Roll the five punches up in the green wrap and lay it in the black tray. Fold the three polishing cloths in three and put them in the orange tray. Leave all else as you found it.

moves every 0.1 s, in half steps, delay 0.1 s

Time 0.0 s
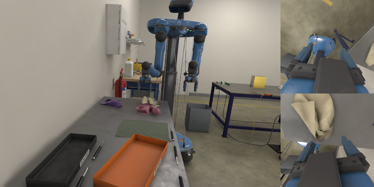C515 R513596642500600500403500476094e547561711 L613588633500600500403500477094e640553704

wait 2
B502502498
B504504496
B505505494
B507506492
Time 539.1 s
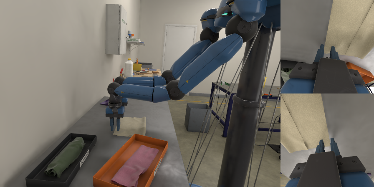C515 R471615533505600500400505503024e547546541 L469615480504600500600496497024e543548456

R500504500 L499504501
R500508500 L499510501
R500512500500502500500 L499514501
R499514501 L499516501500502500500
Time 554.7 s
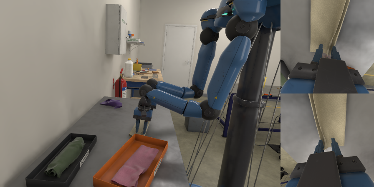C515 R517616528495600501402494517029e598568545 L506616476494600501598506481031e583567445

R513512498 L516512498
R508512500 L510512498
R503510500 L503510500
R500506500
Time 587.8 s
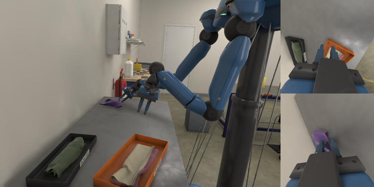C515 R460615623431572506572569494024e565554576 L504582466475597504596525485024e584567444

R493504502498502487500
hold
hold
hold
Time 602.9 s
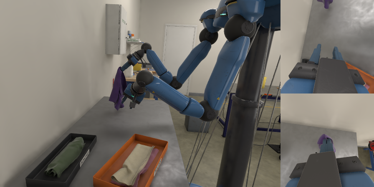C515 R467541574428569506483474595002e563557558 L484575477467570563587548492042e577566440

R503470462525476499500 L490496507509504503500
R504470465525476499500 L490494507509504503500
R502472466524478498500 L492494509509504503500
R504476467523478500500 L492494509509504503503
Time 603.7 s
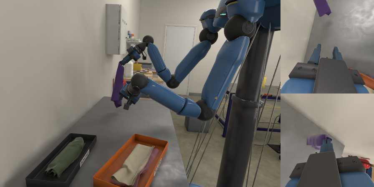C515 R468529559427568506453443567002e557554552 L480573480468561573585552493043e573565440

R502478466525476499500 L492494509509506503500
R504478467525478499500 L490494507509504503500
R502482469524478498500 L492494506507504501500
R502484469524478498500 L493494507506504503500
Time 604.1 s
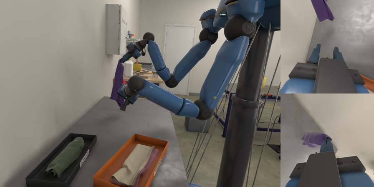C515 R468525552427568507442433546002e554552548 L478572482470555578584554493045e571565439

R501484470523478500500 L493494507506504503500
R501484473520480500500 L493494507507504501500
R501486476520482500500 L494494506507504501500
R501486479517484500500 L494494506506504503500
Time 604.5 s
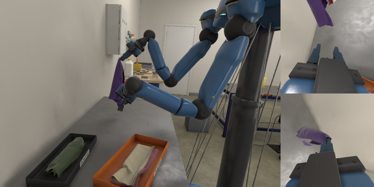C515 R468521545426567506436427524002e552550544 L476571483472551581583556493045e569564439

R501488482514486500500 L496496504504504501500
R501492484511490500500 L497498503504502501500
R501494490508492500500 L497496503
R501496496506496500500
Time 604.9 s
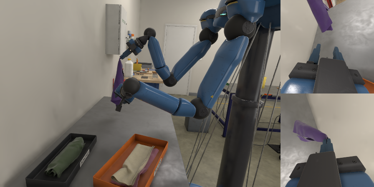C515 R468519541426567506434426509002e551549542 L475570484474547584582557493045e567564439

R501498499503498500500 L500498500500502500500
hold
L500500500
hold
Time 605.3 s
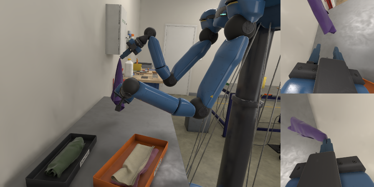C515 R468518540426567506433426505002e550549541 L475570485474547584582557493045e567563439

hold
hold
L501498501
hold
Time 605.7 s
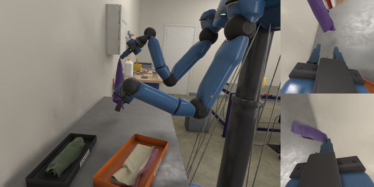C515 R468518540426567506433426506002e550549541 L475570485474547584582557493045e567563439

hold
hold
hold
hold
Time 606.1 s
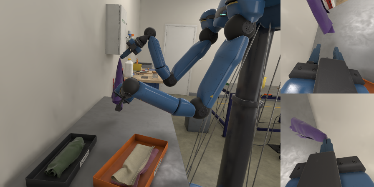C515 R468518540426567506433426506002e550549541 L475570485474547584582557493045e567563439

hold
hold
hold
hold
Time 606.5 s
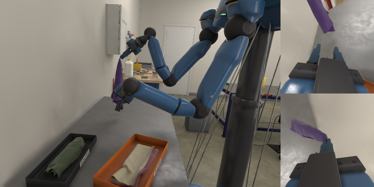C515 R468518540426567506433426506002e550549541 L475570485474547584582557493045e567563439

hold
hold
hold
hold
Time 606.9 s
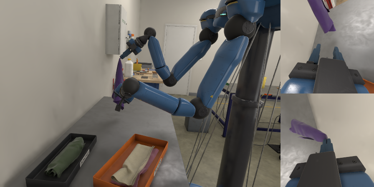C515 R468518540426567506433426506002e550549541 L475570485474547584582557493045e567563439

hold
hold
hold
hold
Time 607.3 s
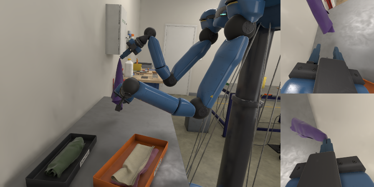C515 R468518540426567506433426506002e550549541 L475570485474547584582557493045e567563439

hold
hold
hold
hold
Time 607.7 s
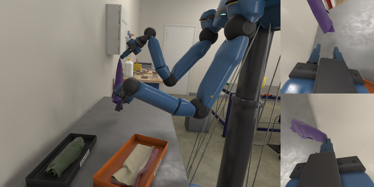C515 R468518540426567506433426506002e550549541 L475570485474547584582557493045e567563439

hold
hold
hold
hold
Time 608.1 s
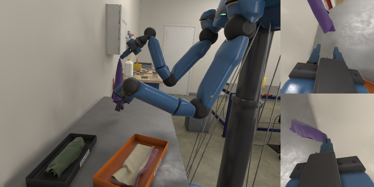C515 R468518540426567506433426506002e550549541 L475570485474547584582557493045e567563439

hold
hold
hold
hold
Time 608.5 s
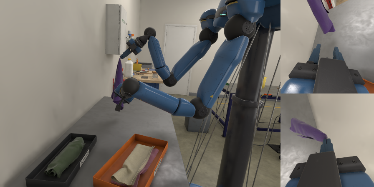C515 R468518540426567506433426506002e550549541 L475570485474547584582557493045e567563439

hold
hold
hold
hold
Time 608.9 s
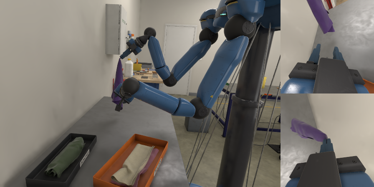C515 R468518540426567506433426506002e550549541 L475570485474547584582557493045e567563439

hold
hold
hold
hold
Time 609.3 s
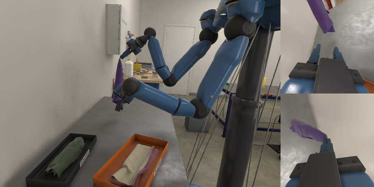C515 R468518540426567506433426506002e550549541 L475570485474547584582557493045e567563439

hold
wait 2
R500500500503498500500
R500500500507498498500
R500500500513496498500
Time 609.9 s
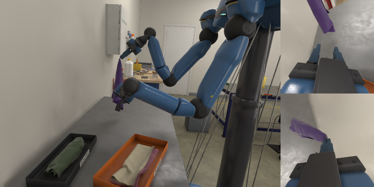C515 R468519540426567507433426503002e550549541 L475570485474547584582557493045e567563439

R500498500518494498500
R501498501524492498500
R501500501528490499500
R501500501530490498500
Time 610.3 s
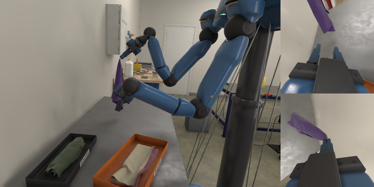C515 R468519541426567513432427490002e550549540 L475570485474547584582557493045e567563439

R501500501532490498500
R500500503535488498500
R500500503535488498500
R501498501534490497500
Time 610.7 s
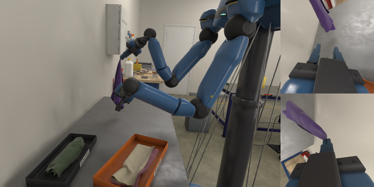C515 R468519541426563524433435463002e552550536 L475570485474547584582557493045e567563439

R501498501534490497500
R500498503531490497500
R500500503530492498500
R501500501528492497500
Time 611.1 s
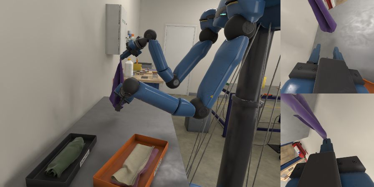C515 R468519542426558534435448444002e554551534 L475570485474547584582557493045e567563439

R501500501528494494500
R500498500528494491500
R500498500529494490500
R500498503531494488500
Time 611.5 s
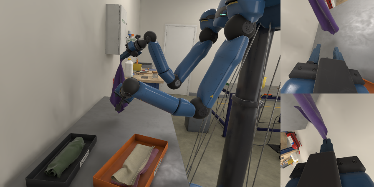C515 R468519542427554542435466432002e555551532 L475570485474547584582557493045e567563439

R500500503531494485500
R501500501531494485500
R501500501531494485500
R501500501529494484500
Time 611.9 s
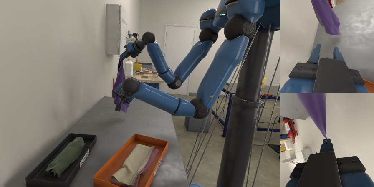C515 R468519542431551551436491424002e556551529 L475570485474547584582557493045e567563439

R501500501527496484500
R501500501524496484500
R500498503521496487500
R500498503518498490500
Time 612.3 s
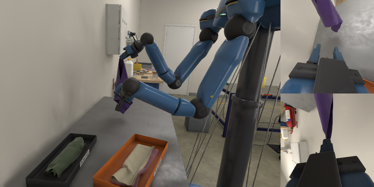C515 R468519543435549558439512422002e555550528 L475570485474547584582557493045e567563439

R500500500517498491500
R501498499513498493500
R500498500507498496500
hold
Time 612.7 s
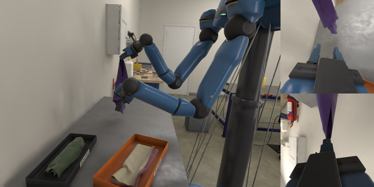C515 R468518543437547562441522423002e555550527 L475570485474547584582557493045e567563439

R501500501
hold
hold
hold
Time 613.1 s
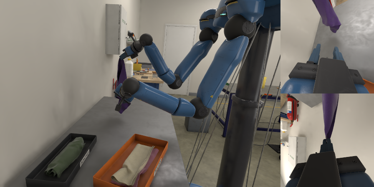C515 R468519543437547562441523423002e555550527 L475570485474547584582557493045e567563439

hold
hold
hold
hold
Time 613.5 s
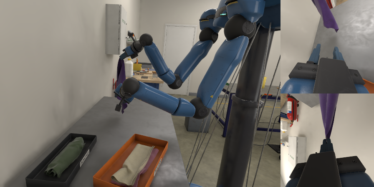C515 R468519543437547562441523423002e555550527 L475570485474547584582557493045e567563439

hold
hold
hold
hold
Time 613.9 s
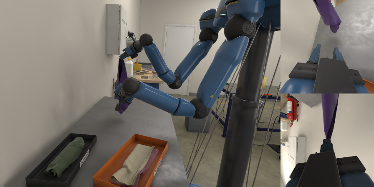C515 R468519543437547562441523423002e555550527 L475570485474547584582557493045e567563439

hold
hold
hold
hold
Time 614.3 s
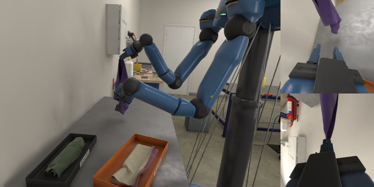C515 R468519543437547562441523423002e555550527 L475570485474547584582557493045e567563439

hold
hold
hold
hold
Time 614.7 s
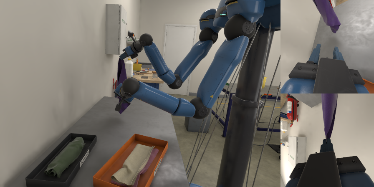C515 R468519543437547562441523423002e555550527 L475570485474547584582557493045e567563439

hold
hold
hold
hold
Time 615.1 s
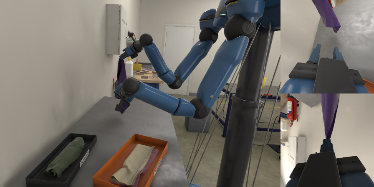C515 R468519543437547562441523423002e555550527 L475570485474547584582557493045e567563439

hold
hold
hold
hold
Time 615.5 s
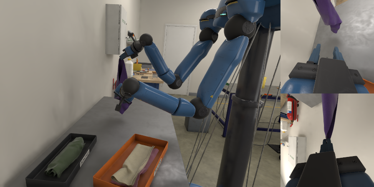C515 R468519543437547562441523423002e555550527 L475570485474547584582557493045e567563439

hold
hold
hold
hold
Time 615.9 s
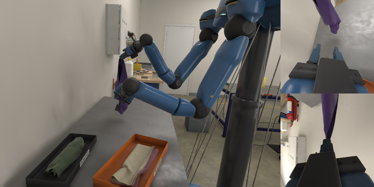C515 R468519543437547562441523423002e555550527 L475570485474547584582557493045e567563439

hold
hold
hold
hold
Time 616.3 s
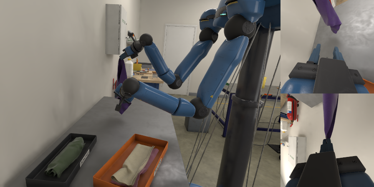C515 R468519543437547562441523423002e555550527 L475570485474547584582557493045e567563439

hold
hold
hold
hold
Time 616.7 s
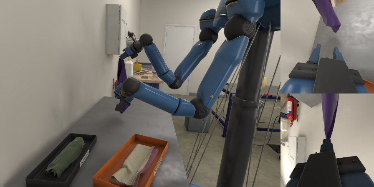C515 R468519543437547562441523423002e555550527 L475570485474547584582557493045e567563439

hold
hold
hold
hold
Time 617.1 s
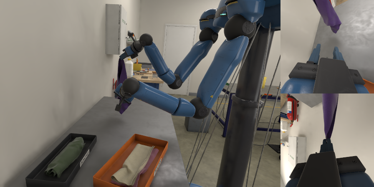C515 R468519543437547562441523423002e555550527 L475570485474547584582557493045e567563439

hold
hold
hold
hold
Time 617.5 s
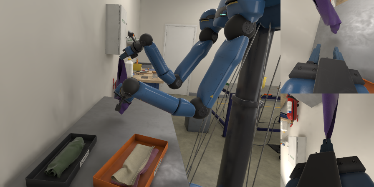C515 R468519543437547562441523423002e555550527 L475570485474547584582557493045e567563439

hold
R501500499499498501500
R501500499496494504500
R503498500492488509500
R506498500488484513500
R507500498485480516500
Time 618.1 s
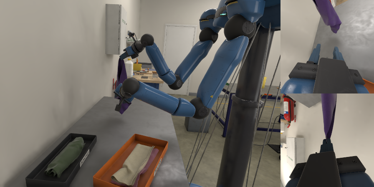C515 R468519543431546556445516418002e558553529 L475570485474547584582557493045e567563439

R506500497482478519500
R506498497481476520500
R506498497479474519500
R506500497478476515500
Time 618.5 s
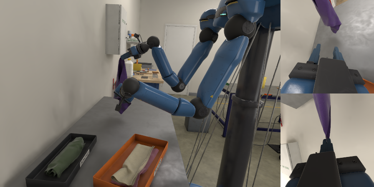C515 R470519542419543539456500410002e564557534 L475570485474547584582557493045e567563439

R506500497478478512500
R506500497479478507500
R506502497479478505500
R504500496477476506500
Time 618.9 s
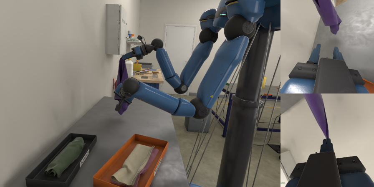C515 R471519541410540518473482405002e569560540 L475570485474547584582557493045e567563439

R506500497477476506500
R504498499476476505500
R506500497476474505500
R504500496477474503500
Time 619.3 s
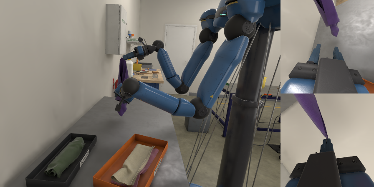C515 R472519540407537492494462408002e573562548 L475570485474547584582557493045e567563439

R504498496477474503500
R504498496477476503500
R504500496479476502500
R504500496480474500500
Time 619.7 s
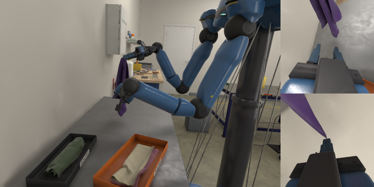C515 R473519540410532471509449414002e575563551 L475570485474547584582557493045e567563439

R504498496482474499500
R504500496482472496500
R504500496479470493500
R504498496480470492500
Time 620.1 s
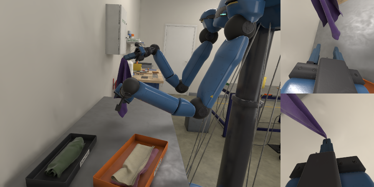C515 R474519539419526447526436428002e573562557 L475570485474547584582557493045e567563439

R506498494480472489500
R506498494481472490500
R506500497484474490500
R504498499487478490500
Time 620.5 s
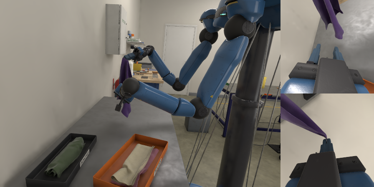C515 R474519538433523430534425443002e569560560 L475570485474547584582557493045e567563439

R504498499487480490500
R504500499490486493500
R501500499494492497500
R501498499
